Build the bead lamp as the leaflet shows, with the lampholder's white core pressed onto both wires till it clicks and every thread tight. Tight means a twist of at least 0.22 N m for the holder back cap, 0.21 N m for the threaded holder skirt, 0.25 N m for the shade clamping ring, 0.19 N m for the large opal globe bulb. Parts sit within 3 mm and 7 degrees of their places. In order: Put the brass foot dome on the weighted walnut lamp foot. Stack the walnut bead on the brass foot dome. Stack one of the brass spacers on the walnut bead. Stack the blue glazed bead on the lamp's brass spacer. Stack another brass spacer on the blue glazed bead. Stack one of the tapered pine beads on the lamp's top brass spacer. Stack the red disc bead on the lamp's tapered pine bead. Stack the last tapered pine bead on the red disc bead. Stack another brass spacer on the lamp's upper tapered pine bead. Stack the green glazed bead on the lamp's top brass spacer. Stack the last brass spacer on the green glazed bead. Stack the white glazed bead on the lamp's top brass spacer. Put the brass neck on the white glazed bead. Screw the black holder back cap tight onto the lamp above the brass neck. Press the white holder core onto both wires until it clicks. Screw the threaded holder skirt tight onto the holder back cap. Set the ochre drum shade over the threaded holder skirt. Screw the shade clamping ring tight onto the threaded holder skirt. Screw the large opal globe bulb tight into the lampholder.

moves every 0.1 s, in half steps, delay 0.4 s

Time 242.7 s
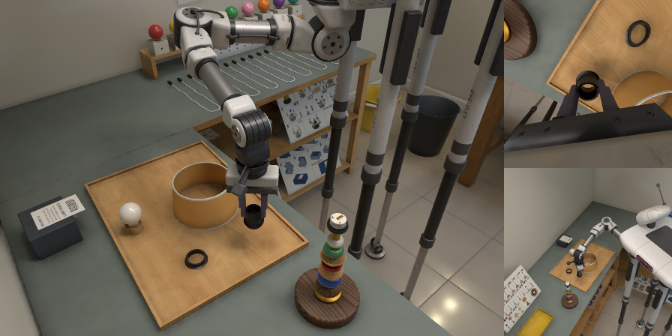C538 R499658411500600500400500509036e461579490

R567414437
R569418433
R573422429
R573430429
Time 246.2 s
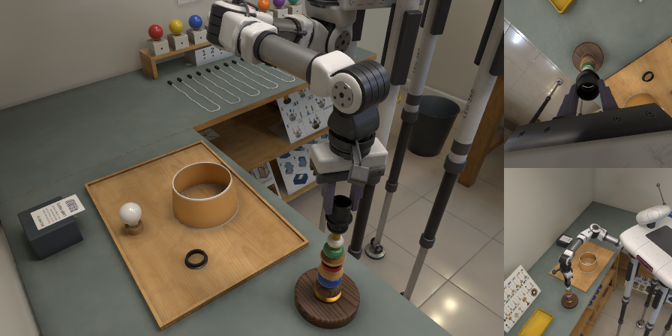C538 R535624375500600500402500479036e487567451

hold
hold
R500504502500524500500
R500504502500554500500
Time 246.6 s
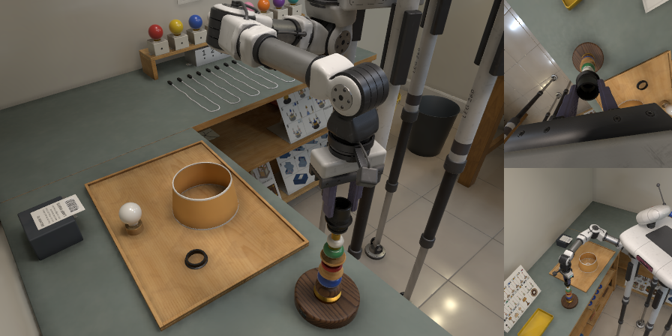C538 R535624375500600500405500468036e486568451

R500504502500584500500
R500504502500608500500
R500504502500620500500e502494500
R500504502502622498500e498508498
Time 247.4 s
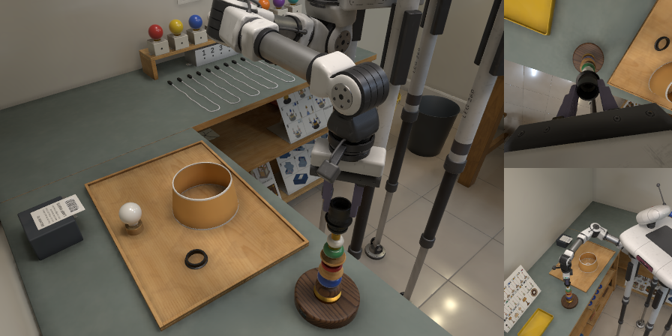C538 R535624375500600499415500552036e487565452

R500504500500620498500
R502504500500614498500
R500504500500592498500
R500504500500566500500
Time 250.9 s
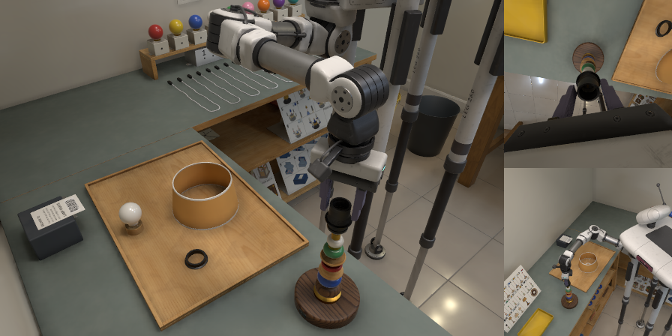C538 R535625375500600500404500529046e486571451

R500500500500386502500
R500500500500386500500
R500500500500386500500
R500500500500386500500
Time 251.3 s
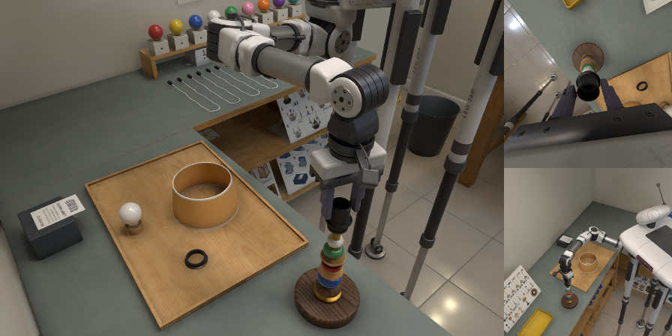C538 R535625375500600500414500448046e486574450

R500500502500386500500e498520496
R500500502500386502500
R500500500500386502500
R500500500500386500500
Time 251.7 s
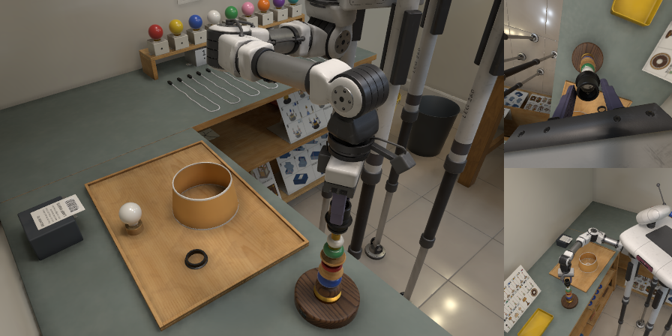C538 R535625375500600500481500402046e485577449

R500500500500388500500
R498500502500388502500
R500500500500386502500
R500500500500388500500
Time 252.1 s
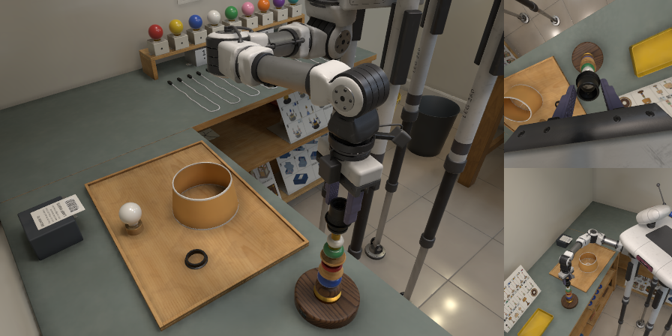C538 R535625375500600500560500420046e485580449

R500500500500394500500
R498500500500412502500
R500500500500436502500
R500500500500464500500
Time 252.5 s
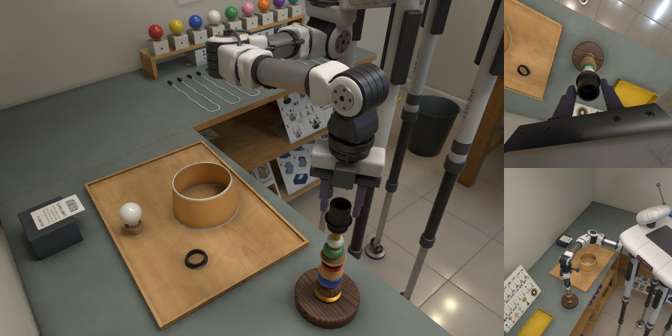C538 R535625375500600500598500480046e485581449

R500500500500486500500
hold
hold
R500500500500500500484
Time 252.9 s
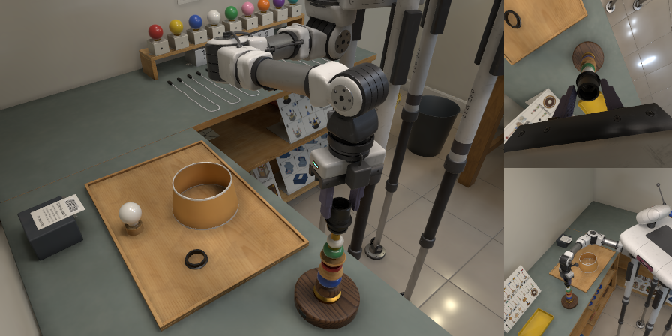C538 R535625375500600500592500538046e485583448

hold
hold
hold
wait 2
R500500500500510500500
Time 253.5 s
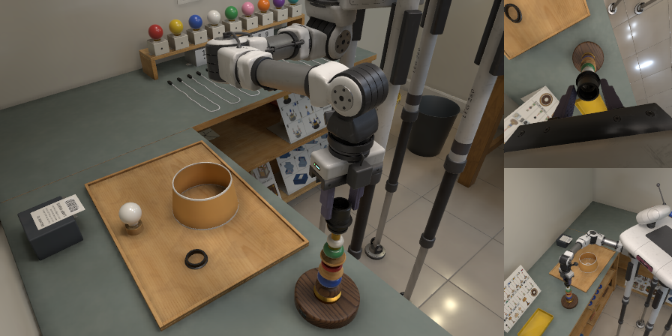C538 R535625375500600500592500540046e485583448

R500502500500532500490e498506502
R500502500500560500500
R500502500500586498500
R500502500500604498500
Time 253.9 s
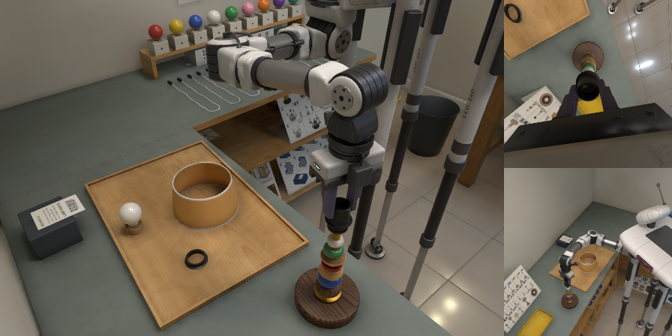C538 R535625375500600500592500539036e485583448

R500502500500612498500
R500502500500614498500
R500502500500614498500
R500502498500614498500e500494502
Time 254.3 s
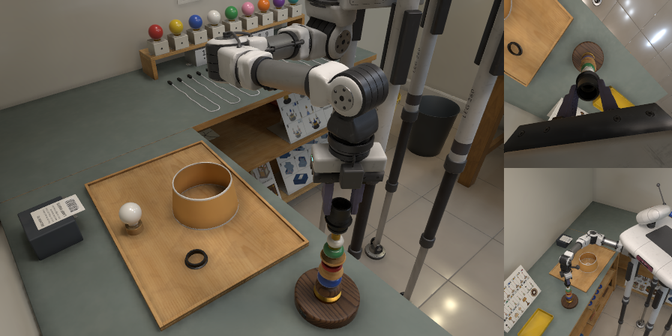C538 R535625375500600500598500481036e485582448

R500502498500614498500
R500502498498614498500
R500502500498614498500
R500502498498612498500
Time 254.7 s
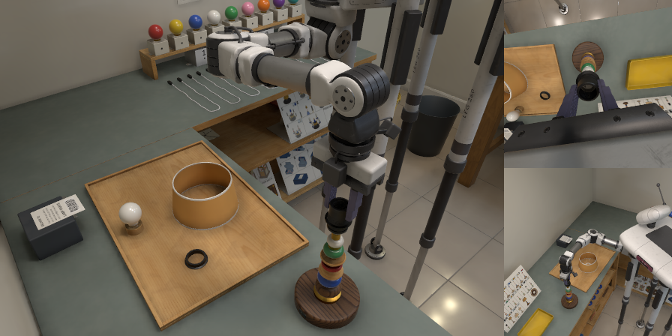C538 R535625375499600500560501420036e485580449

R500502498498612500500e500494502
R500502500498614500500
R498502500500614500500
R498502500500614500500
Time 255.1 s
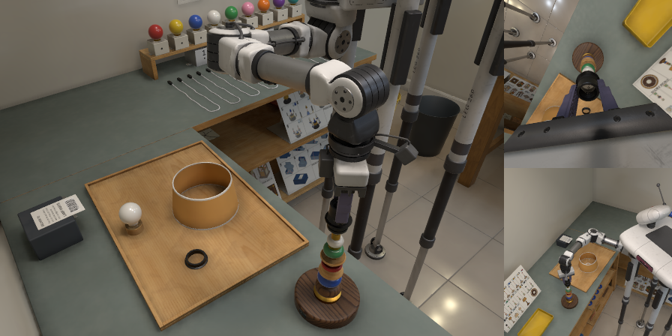C538 R535625375500600501481501402036e485578449

R498502500500614500500
R500502500500614500500
R500502500500612500500
R500502500500612500500
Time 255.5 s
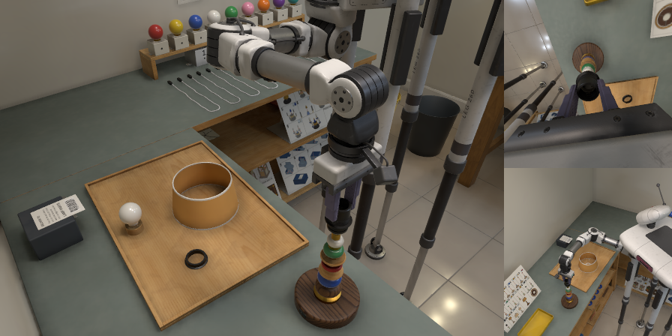C538 R535625375500600500410500457036e485575450

R500502500500614498500
R500502502500614498500
R500502502500614500500e502486504
R500502502500614500500
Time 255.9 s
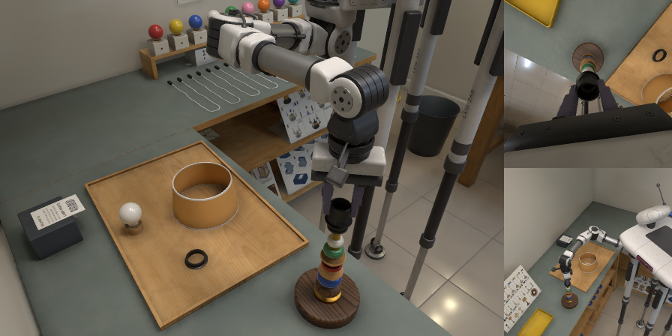C538 R535625375500600500404500527036e486572450

R500502502500612498500
R500502502500612498500
R502502502500610498500
R502502500500598500500
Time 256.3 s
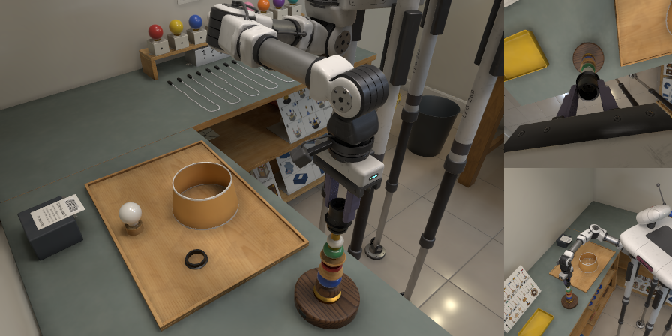C538 R535625375499600500456500590036e487568451

R502502500500576500500
R502502500500550500500
R502502500500524500500
hold
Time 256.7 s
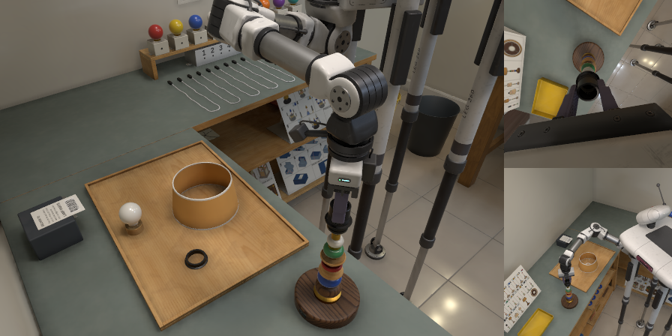C538 R535625375500600500542500591036e488562452

hold
R500500500500500500500
hold
hold
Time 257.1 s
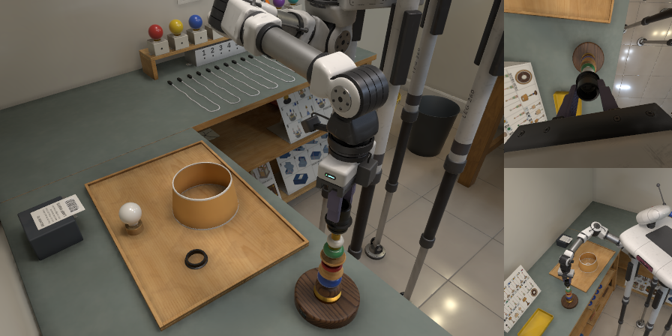C538 R535625375500600500562500579036e489560453

hold
R500500500500500500510
R500500500500500500509
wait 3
R500500500500484500500
R500502500500460500500
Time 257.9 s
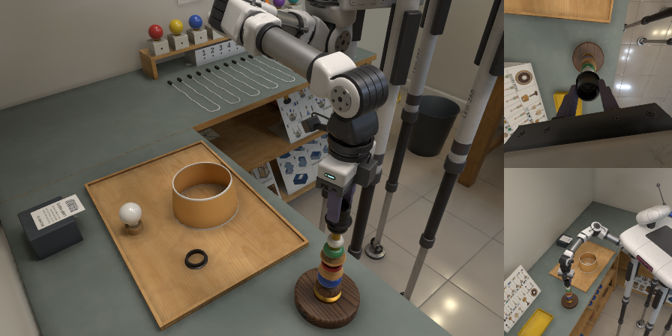C538 R535625375500600500562500578044e489560453

R500502500500430500500
R500502500500406500500
R500500500500392500500
R500500498500388502500
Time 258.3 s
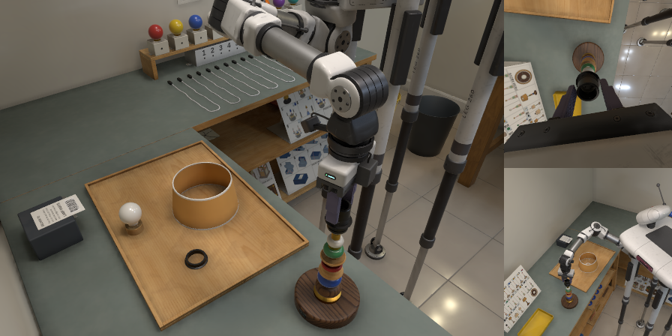C538 R535625375500600500555500583045e489561452

R500500498498386500500
R500500500500386500500
R500500500500388502500
R502500500500386502500
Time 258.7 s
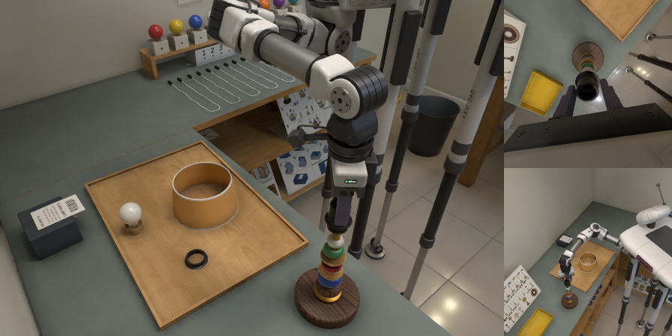C538 R535625375500600500489500599045e487566452

R502500500500386500500
R500500500500386500500
R498500500500388500500
R500500500500388500500
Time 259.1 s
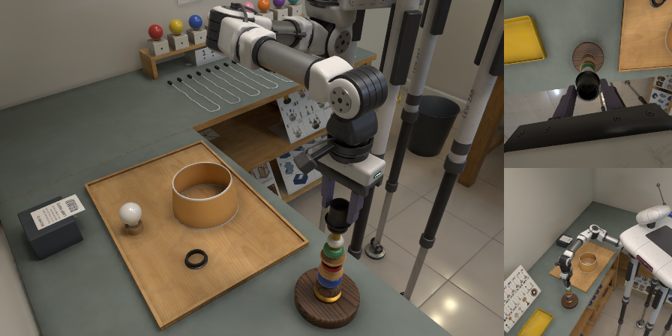C538 R535625375500600500419500559045e486570451

R500500500498386502500
R502500500498386502500
R500500500500386500500
R500500500502386500500
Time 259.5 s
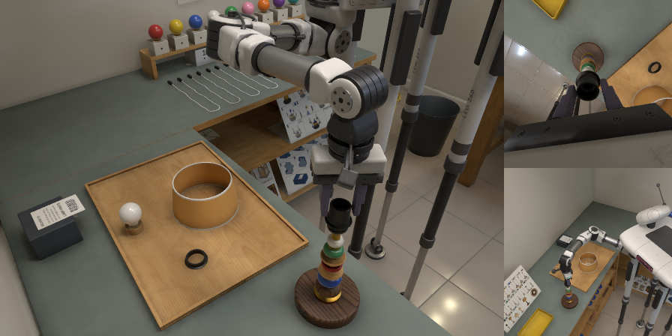C538 R535625375500600500401500490045e485573450

R500500500500386502500
R502500500500388502500e498520498
R500500500500388500500
R500500500500386500500
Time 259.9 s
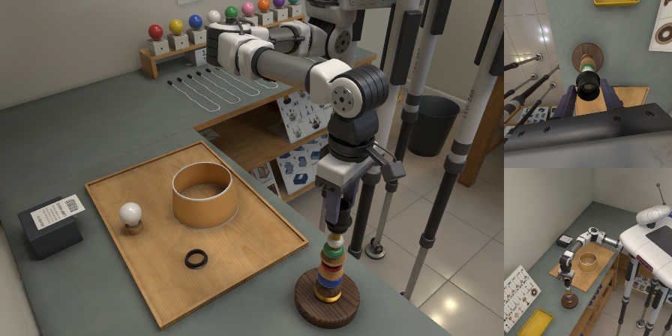C538 R535625375500600500441500419045e485576450

R500500500500386502500
R500500500500386502500
R500500500500386502500
R498500500500386500500
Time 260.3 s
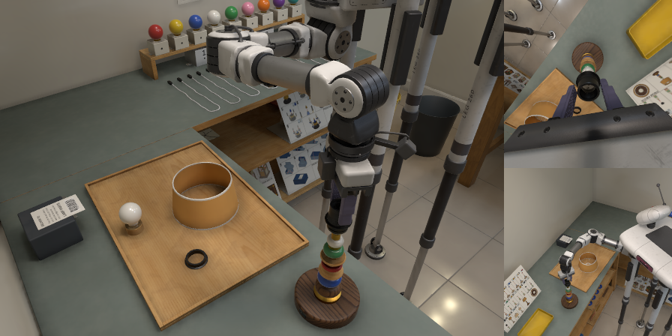C538 R535625375500600500520500402045e485580449

R500500502500390500500
R500500500500392502500
R500500500500408502500
R500500500500430500500
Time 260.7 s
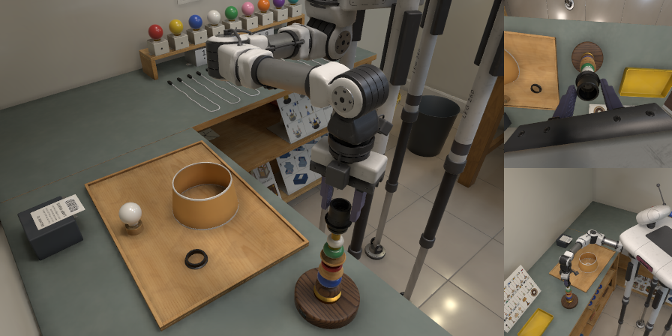C538 R535625375500600500586500449045e485581449

R498500500500458500500
hold
R500500500
R500500500500500500500
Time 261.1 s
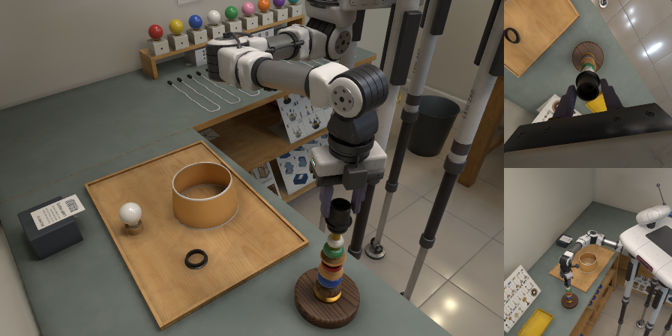C538 R535625375500600500596500529045e485583448

hold
R500500500500500500484
hold
hold
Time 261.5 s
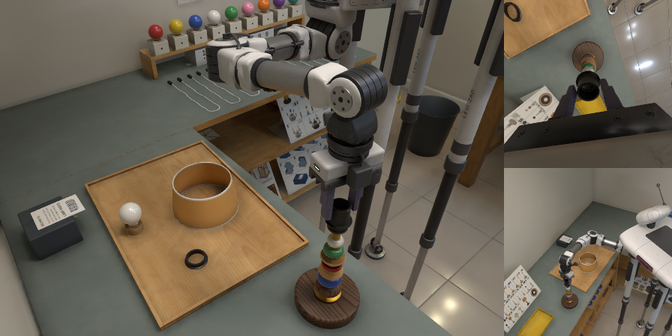C538 R535625375500600500591500541045e485583448

hold
hold
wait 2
R500500500500516500500
R500500500500540500490
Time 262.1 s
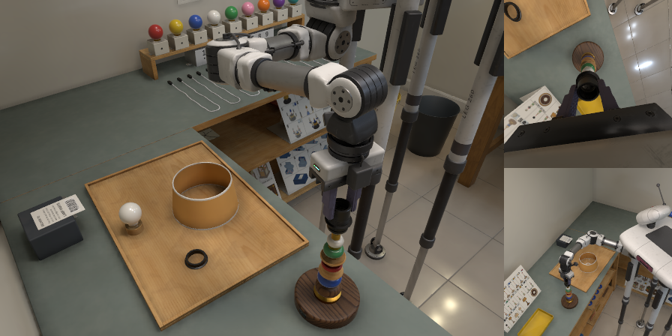C538 R535625375500600500591500541036e485583448

R500500500500568500500e500500500
R500502500500594500500
R500502500500608498500
R500502500500612498500
R500502498500614498500
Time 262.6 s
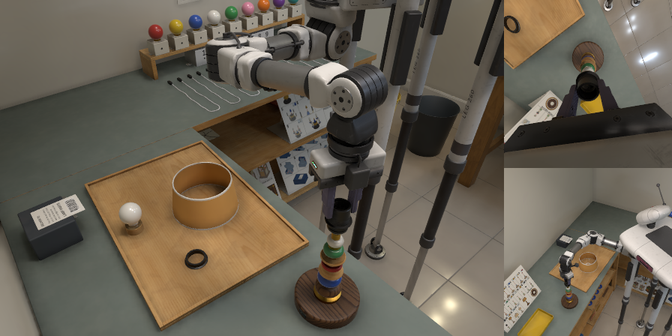C538 R535625375500600500599500514036e485583448

R500502498500614498500
R500502498500614498500e502496498
R500502498500614498500
R500502498498614498500
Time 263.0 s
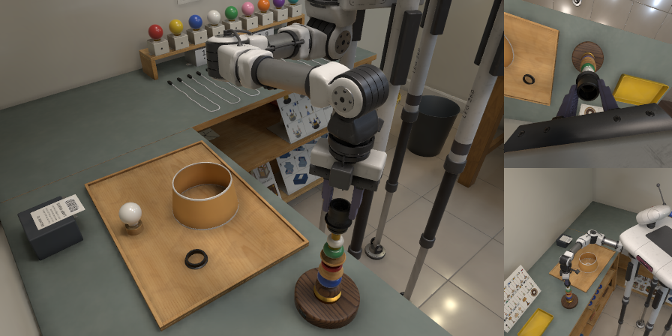C538 R535625375500600500579500438036e485581449

R500502498498614500500
R500502498498614500500
R500502498498612500500
R500502500498612498500
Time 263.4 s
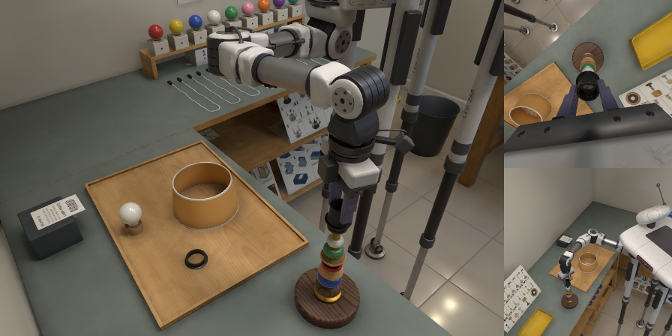C538 R535625375500600501507501400036e485579449

R500502500498614498500
R500502500500614500500
R500502500500614500500e500490504
R500502500500614500500
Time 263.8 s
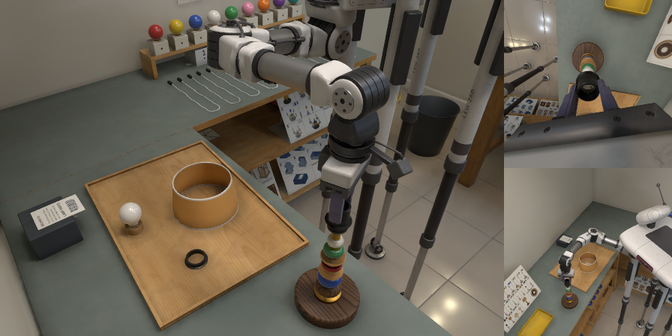C538 R535625375500600501439500421036e485577449

R500502500500614500500
R500502500500614498500
R500502500500614498500
R500502500500614498500
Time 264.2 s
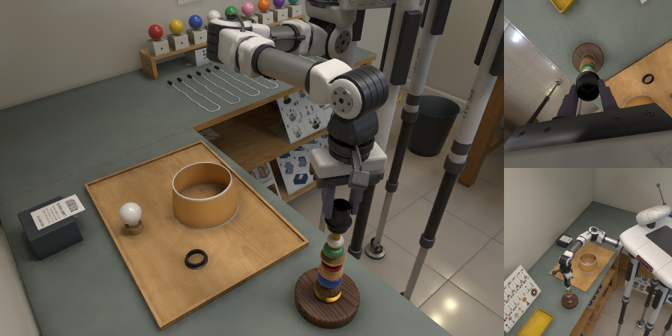C538 R535625375500600500400500502036e485573450

R500502502500614498500
R502502502500614498500
R502502500500612498500
R502502500500610498500
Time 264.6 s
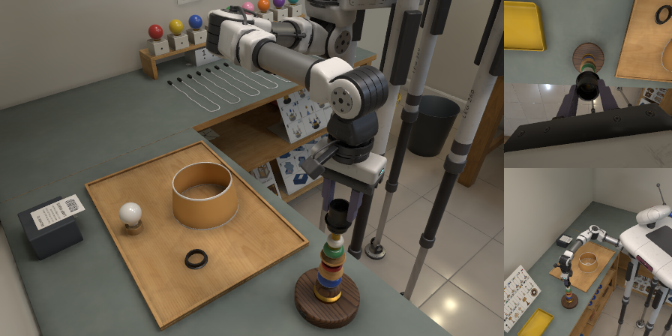C538 R535625375500600500435500576036e486569451

R502502500500608498500e504484504
R502502500500592498500
R502502500500570500500
R502502500500542500500
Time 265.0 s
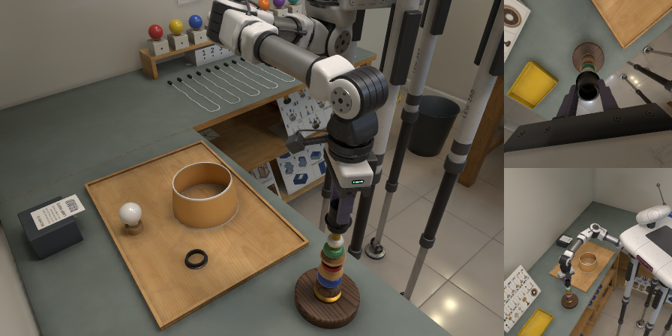C538 R535625375500600500511500599036e488564452

R502502500500518500500
hold
hold
R500500500500500500500
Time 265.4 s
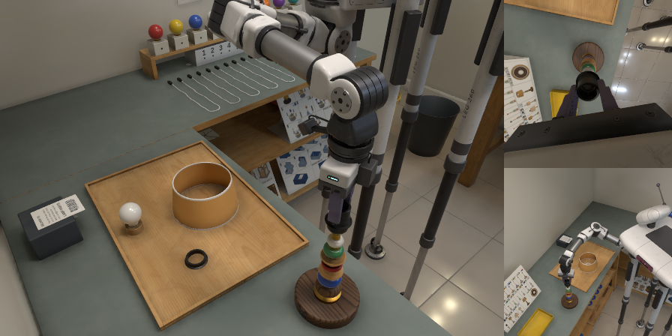C538 R535625375500600500558500581036e488562452

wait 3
R500500500500500500510
R500500500500500500509
hold
hold
R500500500500496500500
R500500500500476500500
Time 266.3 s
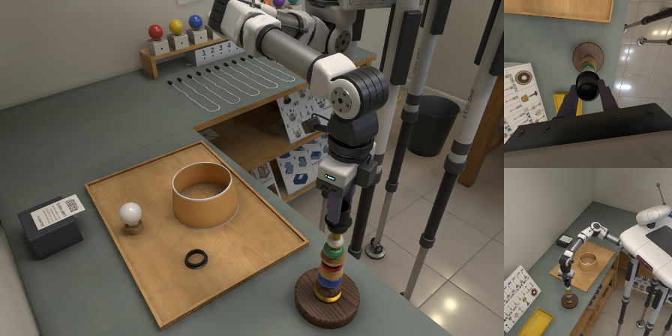C538 R535625375500600500562500578036e489561452

R500502500500452500500
R500502500500424500500
R500502500500400500500
R500500500500390500500
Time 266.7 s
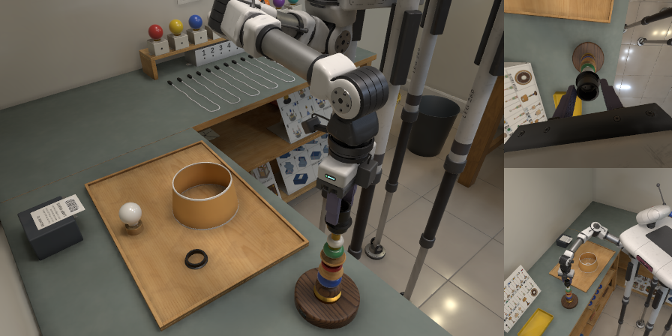C538 R535625375500600500560500580045e489561452

R500500500500388500500
R500500498498386502500
R500500498500386502500
R500500500500386500500
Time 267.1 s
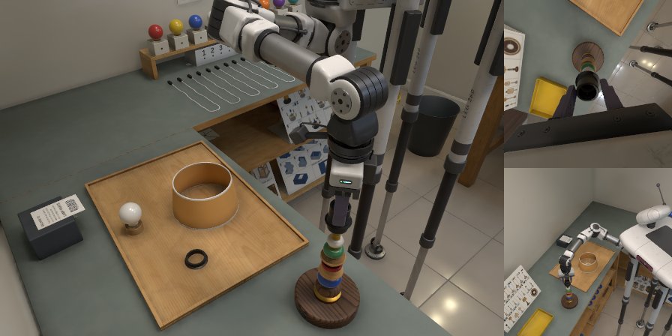C538 R535626375500600500503500600045e487566452

R500500500500386500500
R500500500500386500500
R500500500500388502500
R500500500500388502500
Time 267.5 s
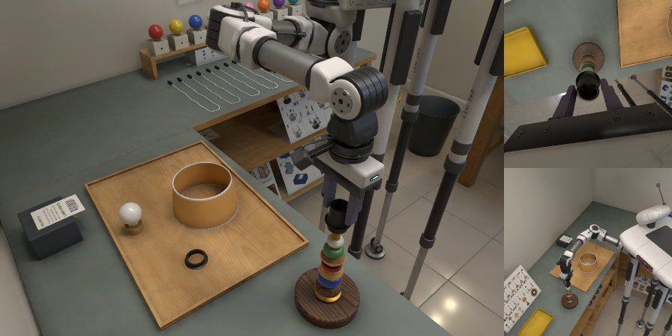C538 R535626375500600500428500570045e486570451

R500500498500386500500
R500500500500386500500
R502500500500386500500
R502500500500386502500
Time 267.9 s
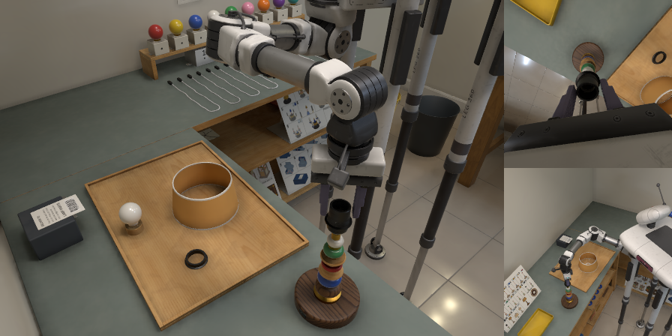C538 R535626375500600500400500504045e485573450

R500500500500386502500
R500500500500386500500e496518500
R500500500500388500500
R500500500500388500500
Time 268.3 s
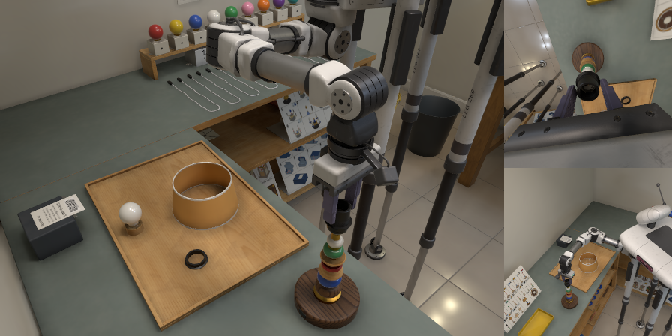C538 R535625375500600500438500422045e485577449

R500500502500386500500
R500500500500386502500
R500500500500386502500
R500500500500390500500
